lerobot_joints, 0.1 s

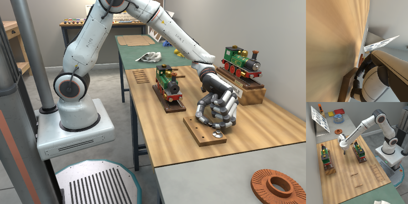R joints 17 26 105 -98 93 31, 441 -376 875, -76 -42 -50, 47 -88 2, 2, tips 24 49 154, 26 82 157, 9 62 100, -14 57 90, -30 56 81. Torso joints 367. Base. Camera 39 -773 1260, 38 79 -48, 90 -43 1
{"j1.pos": 17.2, "j2.pos": 25.6, "j3.pos": 104.7, "j4.pos": -98.3, "j5.pos": 93.0, "j6.pos": 31.0, "grip.pos": 2, "thumb_x.pos": 23.7, "thumb_y.pos": 48.6, "thumb_z.pos": 154.2, "index_x.pos": 25.7, "index_y.pos": 82.3, "index_z.pos": 156.9, "middle_x.pos": 8.9, "middle_y.pos": 61.8, "middle_z.pos": 100.4, "ring_x.pos": -14.1, "ring_y.pos": 56.7, "ring_z.pos": 90.2, "little_x.pos": -30.1, "little_y.pos": 55.8, "little_z.pos": 80.8, "t1.pos": 367.0, "forward.pos": 0.0, "left.pos": 0.0, "turn_left.pos": 0.0}

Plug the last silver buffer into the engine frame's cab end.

{"j1.pos": 17.2, "j2.pos": 25.0, "j3.pos": 104.6, "j4.pos": -98.3, "j5.pos": 93.4, "j6.pos": 30.1, "grip.pos": 0, "thumb_x.pos": 24.7, "thumb_y.pos": 50.1, "thumb_z.pos": 153.5, "index_x.pos": 25.8, "index_y.pos": 79.9, "index_z.pos": 155.9, "middle_x.pos": 8.8, "middle_y.pos": 61.7, "middle_z.pos": 99.3, "ring_x.pos": -14.2, "ring_y.pos": 57.3, "ring_z.pos": 87.4, "little_x.pos": -29.3, "little_y.pos": 56.2, "little_z.pos": 79.5, "t1.pos": 366.9, "forward.pos": 0.0, "left.pos": 0.0, "turn_left.pos": 0.0}
